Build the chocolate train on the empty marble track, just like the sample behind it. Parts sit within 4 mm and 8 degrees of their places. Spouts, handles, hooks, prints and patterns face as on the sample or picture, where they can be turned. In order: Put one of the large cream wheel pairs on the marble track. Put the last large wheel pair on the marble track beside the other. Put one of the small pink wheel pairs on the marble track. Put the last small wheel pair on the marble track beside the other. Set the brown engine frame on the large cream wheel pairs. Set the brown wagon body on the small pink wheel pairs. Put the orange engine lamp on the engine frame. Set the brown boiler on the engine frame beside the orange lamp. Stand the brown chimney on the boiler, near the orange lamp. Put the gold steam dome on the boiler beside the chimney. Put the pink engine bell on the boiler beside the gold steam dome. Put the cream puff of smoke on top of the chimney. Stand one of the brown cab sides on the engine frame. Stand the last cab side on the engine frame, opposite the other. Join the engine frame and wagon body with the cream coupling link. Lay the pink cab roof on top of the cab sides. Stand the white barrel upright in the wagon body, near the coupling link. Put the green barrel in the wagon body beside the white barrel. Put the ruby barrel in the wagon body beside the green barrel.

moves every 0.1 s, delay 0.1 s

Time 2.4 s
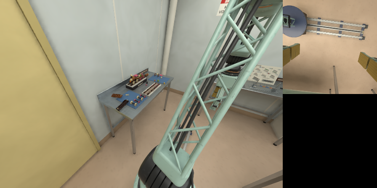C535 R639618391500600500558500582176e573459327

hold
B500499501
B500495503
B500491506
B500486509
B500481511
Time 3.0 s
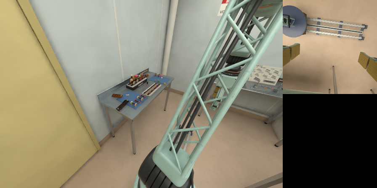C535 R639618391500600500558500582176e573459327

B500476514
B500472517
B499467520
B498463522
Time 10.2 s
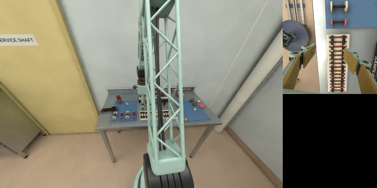C535 R503650418503600499510500600093e509465358

R448513512500494503500
R448514512500494503500
R451514511501495503500
R454515510501495502500
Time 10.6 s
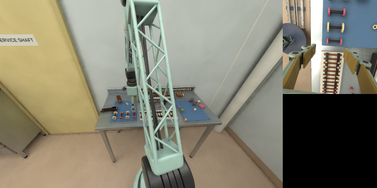C535 R480656423502600499501501600093e495470364

R463515509501496502500
R473514506500497502500
R484510504
R493508502
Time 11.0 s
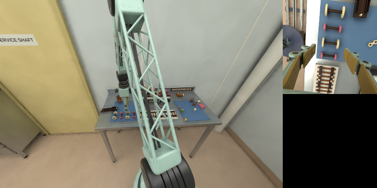C535 R463662426502600500495500600093e484476369

R498504501
hold
hold
R503504500500499501500
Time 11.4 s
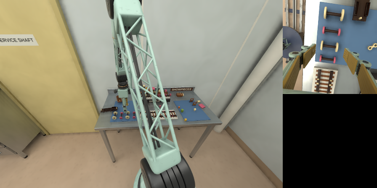C535 R461664427501600500494500600093e483478371

R506509500
R506519500
R503529499
R501534500
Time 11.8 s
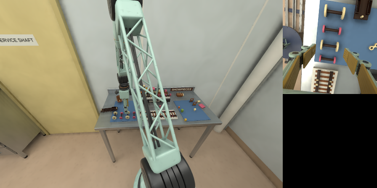C535 R463668427500600500493500600093e484480374

R501533501
R501528500501500500500
R500523500
R499515500
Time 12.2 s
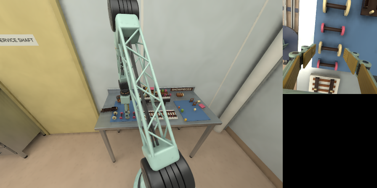C535 R464683426500600499494501600093e480489384

R500509500
hold
hold
hold
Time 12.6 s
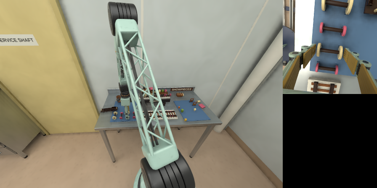C535 R464687427500600500494500600093e479493387

hold
R500500500500500500478
hold
hold
hold
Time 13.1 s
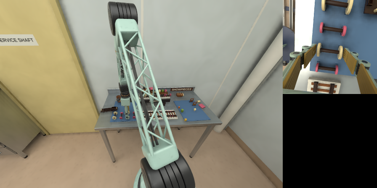C535 R464687426500600500494500600084e479492387

hold
hold
R500500500500500500495
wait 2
R500493500
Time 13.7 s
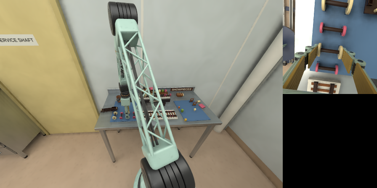C535 R464687426500600500494500600074e479492387

R502485500
R511476500
R523472501
R538477502
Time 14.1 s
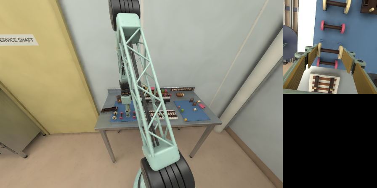C535 R467679427500600501494499600074e482488383

R549485502
R554493504
R556496503
R556499503
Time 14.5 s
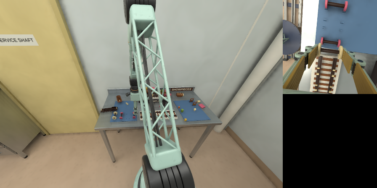C535 R488673428498600500493500600074e497481380

R556500503
R556500503
R556501503
R554502503500501498500
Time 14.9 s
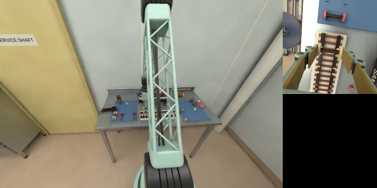C535 R513673429498600500493500600074e515480381

R551504503
R542506502
R531508502
R519508501
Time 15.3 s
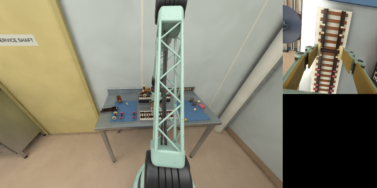C535 R533675430498600500495500600074e529482383

R509507501
hold
R500502500
hold
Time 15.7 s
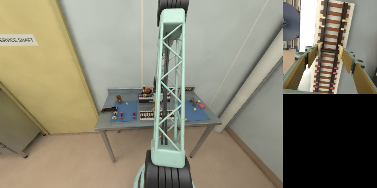C535 R537677430500600500494500600074e533484385

hold
R501504501
R502508501
R502510501
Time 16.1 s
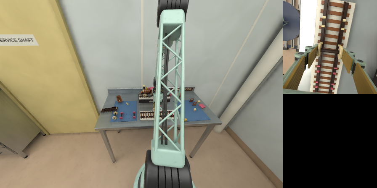C535 R537679430500600500494500600074e533484386

R501509500
R500508499
R500506499
R500502500
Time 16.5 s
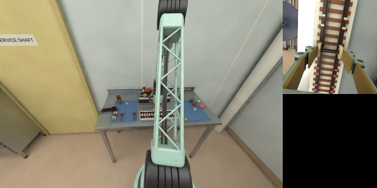C535 R538683430500600500494500600074e533487389

hold
hold
R500500500500500500518
hold
hold
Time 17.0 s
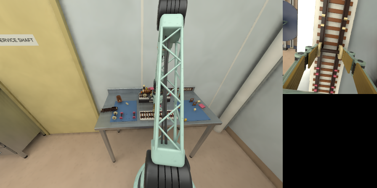C535 R538683430500600500494500600074e533488389

hold
hold
hold
hold
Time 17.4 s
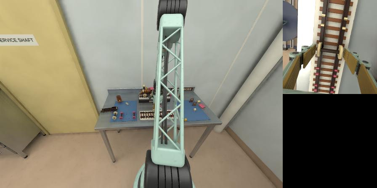C535 R538683430500600500494500600092e533488389

hold
R498493500
R495486500
R484479499
R472478498
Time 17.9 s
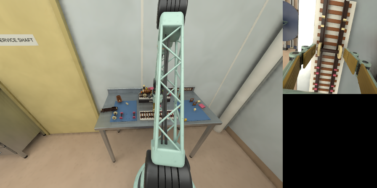C535 R537680430500600500494500600092e532485387

R459481498
R451487497
R447494498
R447497497
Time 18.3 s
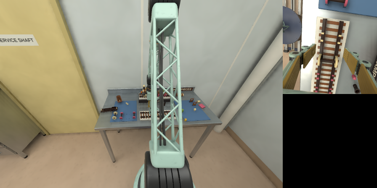C535 R520672429501600501495500600092e520479380

R447499497
R446499497
R446500497
R446500497
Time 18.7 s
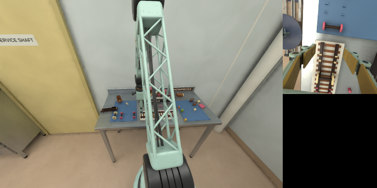C535 R497670428502600500495500600092e504479378

R446500497
R446500497
R446500497
R446500497
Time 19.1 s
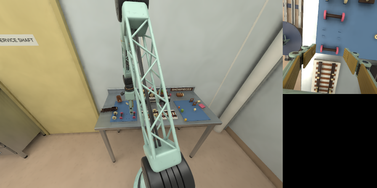C535 R473670427502600500495500600092e488480376

R447500497500499502500
R447501497
R448503497
R452504498
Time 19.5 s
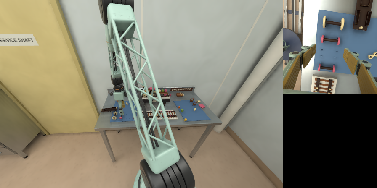C535 R449670425502600500494500600092e474482373

R461506498
R471507498
R482508499
R492507500
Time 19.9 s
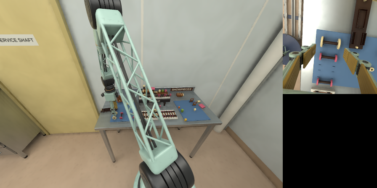C535 R432672424502600500494500600092e463486372

R498504501
hold
hold
hold
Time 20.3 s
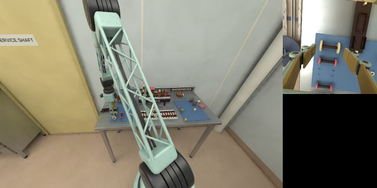C535 R430674424501600500494500600092e461488373

R500505500
R500511500
R500519500
R500523500
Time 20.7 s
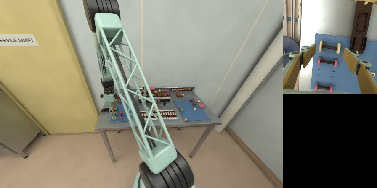C535 R430676424500600500494500600092e461489374

R500523500
R501518499
R500512500
R500507500
